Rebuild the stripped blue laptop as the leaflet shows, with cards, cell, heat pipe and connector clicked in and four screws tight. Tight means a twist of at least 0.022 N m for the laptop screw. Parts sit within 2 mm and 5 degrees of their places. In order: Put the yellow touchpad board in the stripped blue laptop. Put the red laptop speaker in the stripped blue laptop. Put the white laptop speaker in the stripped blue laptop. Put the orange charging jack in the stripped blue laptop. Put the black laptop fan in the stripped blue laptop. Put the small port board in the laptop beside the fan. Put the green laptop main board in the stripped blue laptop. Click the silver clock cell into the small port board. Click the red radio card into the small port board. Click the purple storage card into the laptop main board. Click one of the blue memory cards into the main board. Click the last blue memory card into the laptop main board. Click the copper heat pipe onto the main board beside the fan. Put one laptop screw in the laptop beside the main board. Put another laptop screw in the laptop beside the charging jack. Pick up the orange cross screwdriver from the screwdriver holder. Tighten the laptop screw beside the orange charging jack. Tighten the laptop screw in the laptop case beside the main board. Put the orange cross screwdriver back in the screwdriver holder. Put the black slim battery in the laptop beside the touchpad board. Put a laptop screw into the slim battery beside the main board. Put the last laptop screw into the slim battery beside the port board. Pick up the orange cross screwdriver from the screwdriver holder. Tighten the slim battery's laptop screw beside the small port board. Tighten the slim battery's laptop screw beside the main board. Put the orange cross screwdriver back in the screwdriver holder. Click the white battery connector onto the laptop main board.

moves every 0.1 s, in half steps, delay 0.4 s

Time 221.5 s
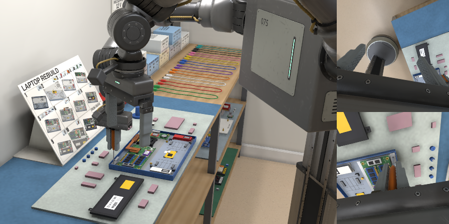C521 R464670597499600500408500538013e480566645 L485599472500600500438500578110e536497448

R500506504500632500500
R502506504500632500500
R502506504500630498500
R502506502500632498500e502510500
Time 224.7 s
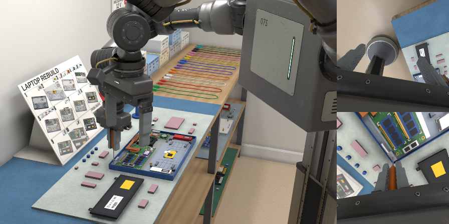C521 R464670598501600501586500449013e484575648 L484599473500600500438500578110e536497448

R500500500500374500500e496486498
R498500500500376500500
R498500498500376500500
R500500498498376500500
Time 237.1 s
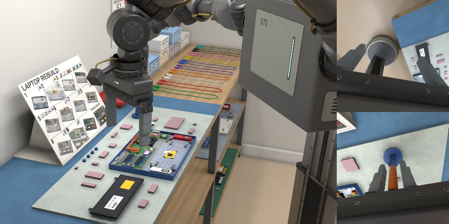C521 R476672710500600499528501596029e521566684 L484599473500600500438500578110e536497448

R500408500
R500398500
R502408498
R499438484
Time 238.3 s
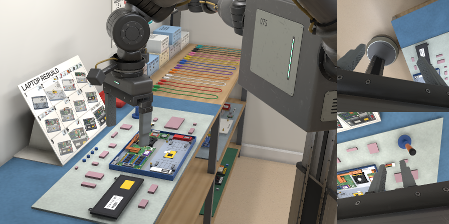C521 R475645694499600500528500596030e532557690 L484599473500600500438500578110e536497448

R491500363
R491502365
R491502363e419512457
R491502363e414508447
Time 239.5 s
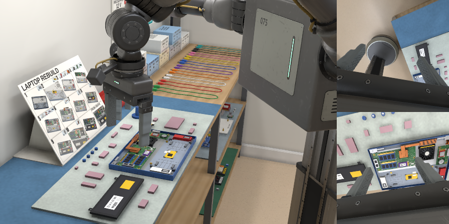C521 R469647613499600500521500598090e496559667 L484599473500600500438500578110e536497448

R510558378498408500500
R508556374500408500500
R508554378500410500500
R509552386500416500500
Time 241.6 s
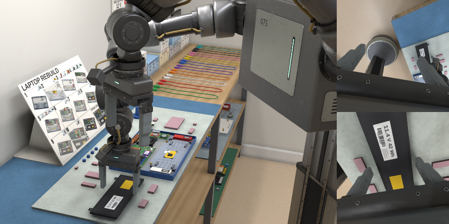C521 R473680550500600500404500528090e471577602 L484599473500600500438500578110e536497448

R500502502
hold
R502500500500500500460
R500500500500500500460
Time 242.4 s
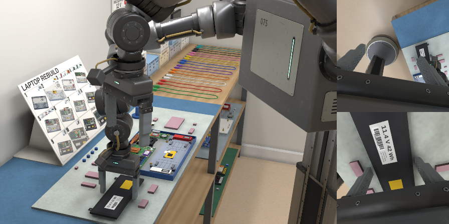C521 R473684551500600500404500529086e471580601 L484599473500600500438500578110e536497448

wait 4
R500484500
R502468504
R510454519
R525450540
R538464569
R551484590
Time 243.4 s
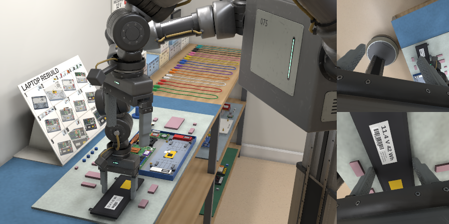C521 R473683551500600500404500529079e471580601 L484599472500600500438500578110e536497448

R561498607
R565500614
R565500616
R565500614
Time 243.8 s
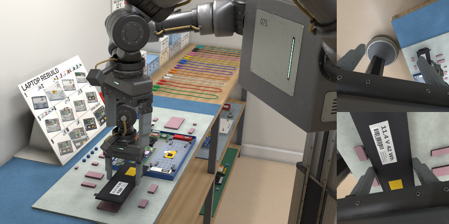C521 R477675558499600500404500528079e471574610 L484599472500600500438500578110e536497448

R567500616
R567500616
R565500616e574492620
R563500612e585488617
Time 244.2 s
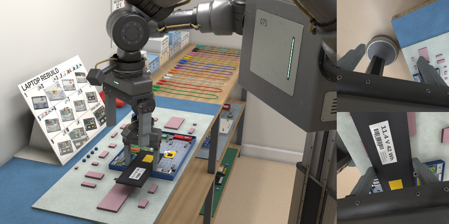C521 R489674580500600499404500529079e476574631 L484599473500600500438500578110e536497448

R556508597e584488603
R548516580
R528520550
R514516525
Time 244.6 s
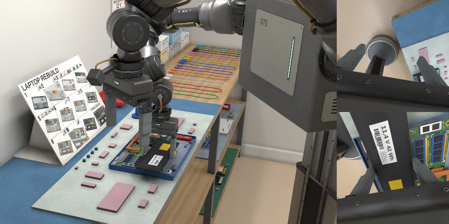C521 R502675603500600500404500528079e488574655 L484599473500600500438500578110e536497448

R503510508
hold
hold
R502498500
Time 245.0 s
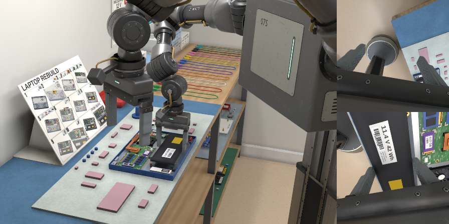C521 R512677619500600499404500529079e503573671 L484599473500600500438500578110e536497448

hold
hold
hold
R500502498
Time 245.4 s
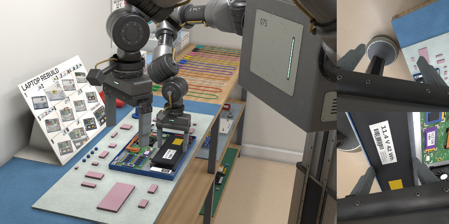C521 R512679620500600500404500529079e504573672 L484599472500600500438500578110e536497448

R498506498
R498510498
R498512498
R500510498
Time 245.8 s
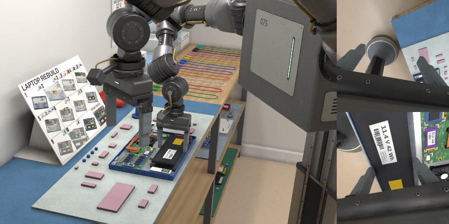C521 R512679620500600500404500529079e504573672 L484599473500600500438500578110e536497448

R500506500
hold
hold
hold
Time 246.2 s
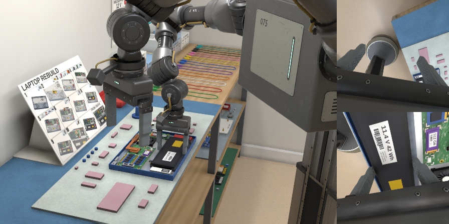C521 R512681620500600500404500529079e504575671 L484599473500600500438500578110e536497448

R500500500500500500514
R500500500500500500505
hold
hold
hold
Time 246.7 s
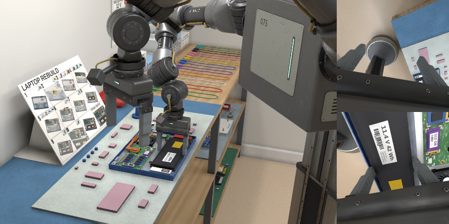C521 R512682620500600499404500529079e504575671 L484599473500600500438500578110e536497448

hold
R500494500
R500488500
R500478500
R500470500500502500500
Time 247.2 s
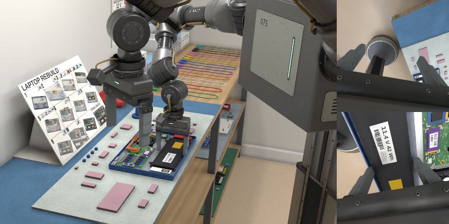C521 R512682620500600499404500529084e504575671 L484599473500600500438500578110e536497448

R492468497498510500500
R480474496498524500460
R458484495496550502460
R438494493492576501460
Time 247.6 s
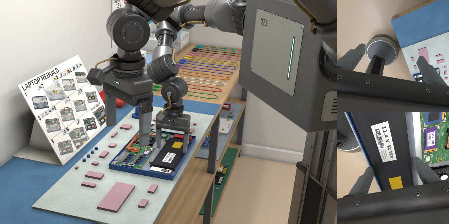C521 R512679620500600499404500529084e504574672 L484599473500600500438500578110e536497448

R424500492488594499460e502486504
R416500491486604497460e498488500
R413498489486608495500e492492495
R413498489487608493500e489496491
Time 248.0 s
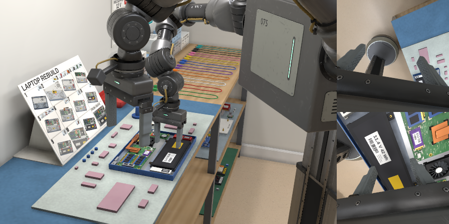C521 R506674619499600497414501551063e505571673 L484599473500600500438500578110e536497448

R411500489485610491500
R410500491483610489500
R414500491483608487500
R413498489483608485500
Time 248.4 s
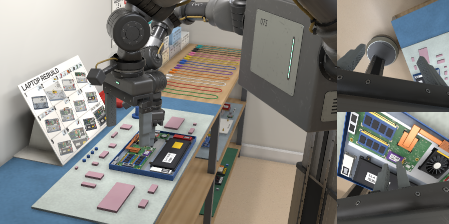C521 R490674617497599489469509595016e505569674 L484599473500600500438500578110e536497448

R413498489484608481500
R413498489482608478500e476508476
R413498489482606476500e472508472
R413500489480604476500e474510472
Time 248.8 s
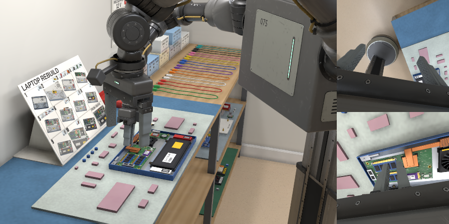C521 R472674616494598481543519588016e502569671 L484599473500600500438500578110e536497448

R418502491482598476500
R426508492482588476500
R444520493486568481500
R464532497491546487500
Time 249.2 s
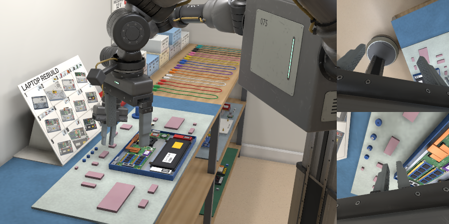C521 R454674613493596474593516533016e497571666 L484599473500600500438500578110e536497448

R484530499497522494500
R494522498
R500510500
hold
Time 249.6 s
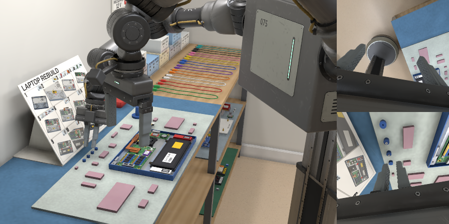C521 R441677612491594467597502477016e493575660 L484599473500600500438500578110e536497448

hold
hold
hold
R500502500
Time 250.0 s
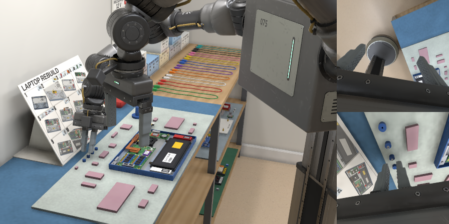C521 R439681612490594467596500472016e491579658 L484599473500600500438500578110e536497448

R500506498
R500510498
R500512498
R502512500
R502508500
hold
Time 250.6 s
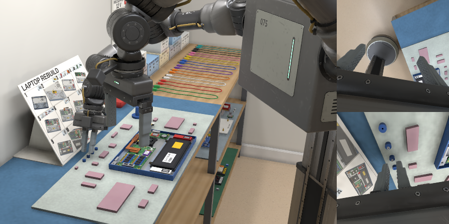C521 R439682612490594467596500472016e491579657 L484599473500600500438500578110e536497448

hold
R500500500500500500484
hold
hold
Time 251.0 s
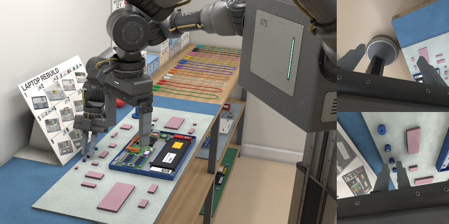C521 R439684612490594467596500472016e491581657 L484599473500600500438500578110e536497448

hold
hold
hold
hold
hold
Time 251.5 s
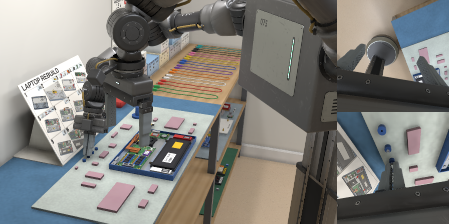C521 R439684612490594467596500472004e491581657 L484599473500600500438500578110e536497448

R502484500
R508466499500496500500
R527452494500480500500
R553450486500458500500
R590466479500430500500
R619484474500406500500e503476510
R635498471500394498500e494482498
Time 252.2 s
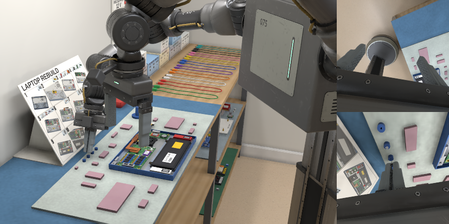C521 R440680611491594467597500474003e492579658 L484599473500600500438500578110e536497448

R641500471500388498500e485484487
R643502474500386498500
R636504475500388498500
R614512481500406498500
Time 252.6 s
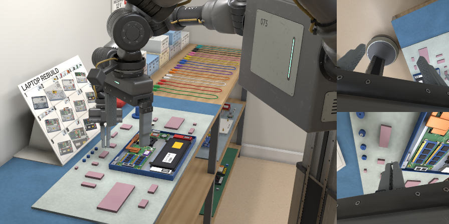C521 R459674607507594467597501525003e494573662 L484599473500600500438500578110e536497448

R588522485500428498500
R553526492500458500500
R524522496500480500500
R508514499
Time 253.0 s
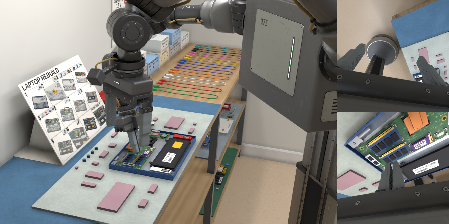C521 R486674602528594482553501585003e491571659 L484599473500600500438500578110e536497448

hold
hold
hold
hold
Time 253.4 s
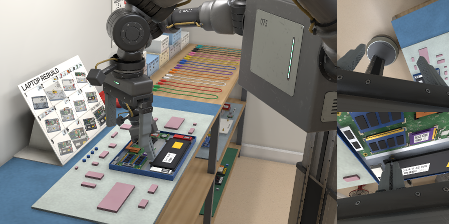C521 R496679601533594490529500596003e487575654 L484599472500600500438500578110e536497448

R500502500
R502506502
R502506502
R502506500
R502506500
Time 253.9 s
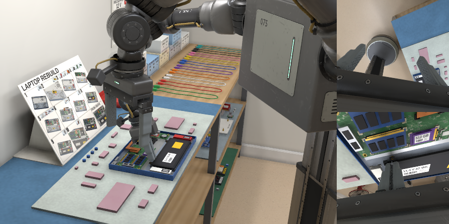C521 R496679601533594490529500596003e487575653 L484599472500600500438500578110e536497448

R502506500
R500506500
hold
hold
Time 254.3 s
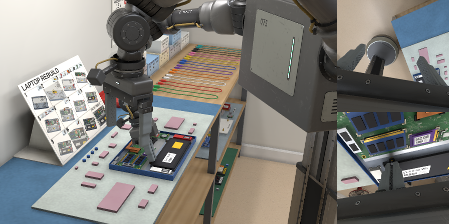C521 R496681601533594490529500596003e487576653 L484599473500600500438500578110e536497448

R500500498
hold
hold
R500500500500500500514
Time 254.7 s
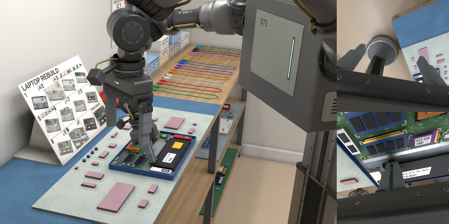C521 R496682601533594490529500596004e487577653 L484599473500600500438500578110e536497448

R500500500500500500510
hold
hold
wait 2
R500496500
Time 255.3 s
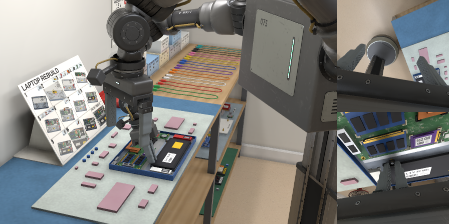C521 R496682601533594490529500596016e487577653 L484599473500600500438500578110e536497448

R500490500
R500478500
R500468500
R490466503500510500500
R471470508500524500505
R442482519500548500500
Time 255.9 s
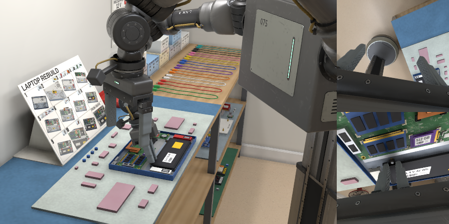C521 R496681601533594490529500596013e487576653 L484599473500600500438500578110e536497448

R413492527500570500500e523484534
R391500535500590500497
R376500538500602500500
R372500544500606500500
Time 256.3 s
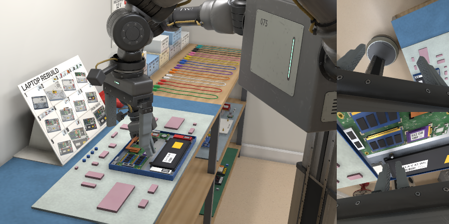C521 R494675601532594488536500593014e489573656 L484599472500600500438500578110e536497448

R372500544500606500500
R376504544500602502500
R388508541500592502500
R413520531502570502500e491516487
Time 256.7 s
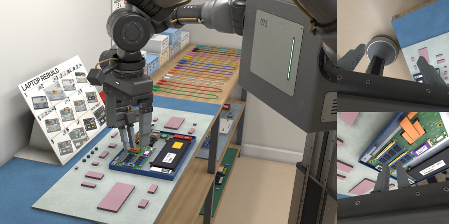C521 R473674608520594472581500559015e494571663 L484599473500600500438500578110e536497448

R444532519502546500500
R473532508500522502500
R492524503500508502500
R498512498
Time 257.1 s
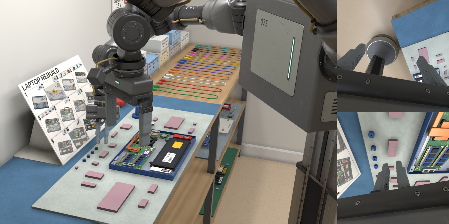C521 R449675617498594466600500493015e496574665 L484599473500600500438500578110e536497448

hold
hold
R502500500
hold
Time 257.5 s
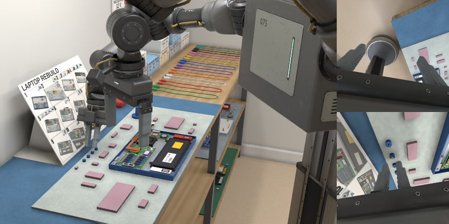C521 R441680620491594467596500472015e494577662 L484599472500600500438500578110e536497448

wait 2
R500502500
R500506500
R502510500
R502514500
R502512500500502500500
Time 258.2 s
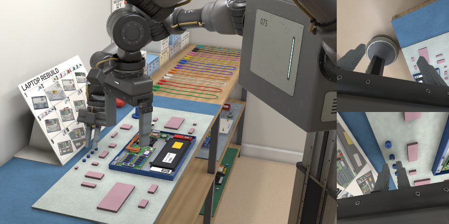C521 R441681619490594467596500472015e494577662 L484599473500600500438500578110e536497448

R502510498
hold
hold
hold
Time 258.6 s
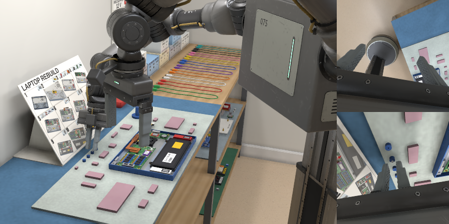C521 R442683620490594467596500472015e494578661 L484599473500600500438500578110e536497448

R500498500500500500484
hold
hold
hold
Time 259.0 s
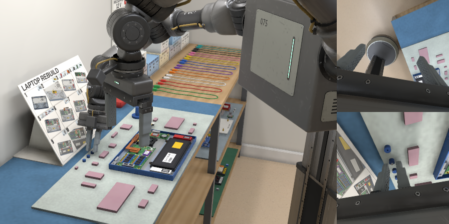C521 R442684619490594467596500471015e494579661 L484599473500600500438500578110e536497448

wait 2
R502484500
R506468502500496500500
R525452510500482500500
R551450516500466498500
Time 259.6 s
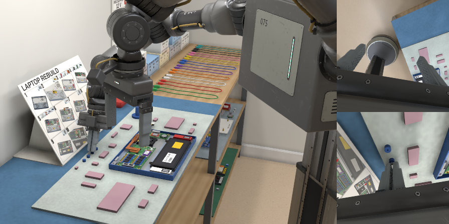C521 R442684619490594467596500471003e494579661 L484599473500600500438500578110e536497448

R584464529500444498500
R611484539500426498500
R631498547500414500500
R636500549498410498500e537476535
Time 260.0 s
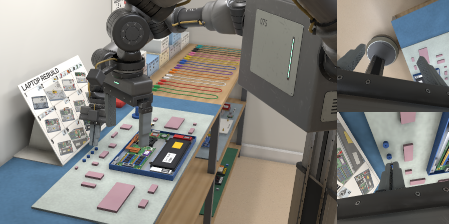C521 R445677621492594467598501479003e496576664 L484599472500600500438500578110e536497448

R636500551498410498500e534480531
R636498553500408498500e536482529
R636500553500408498500e536488527
R628502551500414498500
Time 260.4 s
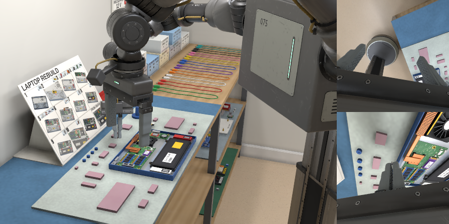C521 R467674628509594468596501529003e503570672 L484599473500600500438500578110e536497448

R609512545500426498500
R583522535500442500500
R547526520500466500500
R523522510500484500500
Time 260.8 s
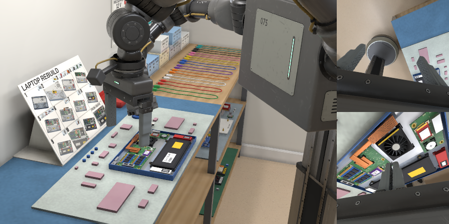C521 R494674639527594479560500580003e511566678 L484599473500600500438500578110e536497448

R506512502
hold
R500500500
hold
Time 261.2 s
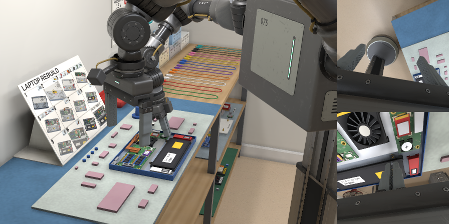C521 R509678645533594490529500596003e515567681 L484599473500600500438500578110e536497448

hold
hold
R500504498
R500508498
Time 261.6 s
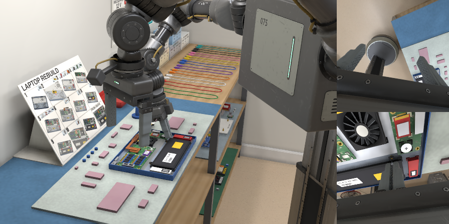C521 R509679645533594490529500596003e515567681 L484599473500600500438500578110e536497448

R500508500
R500508500
R500506500
R500506500
R500506500
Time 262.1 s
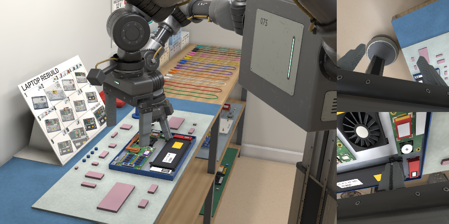C521 R509680645533594490529500596003e514568680 L484599473500600500438500578110e536497448

hold
R500502500
hold
hold
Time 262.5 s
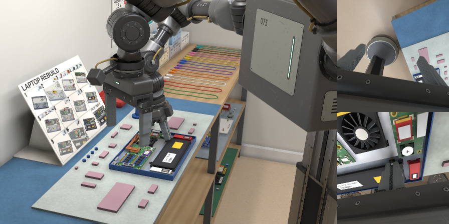C521 R509681645533594490529500596003e514568680 L484599473500600500438500578110e536497448

R500500500500500500515
R500500500500500500510
hold
hold
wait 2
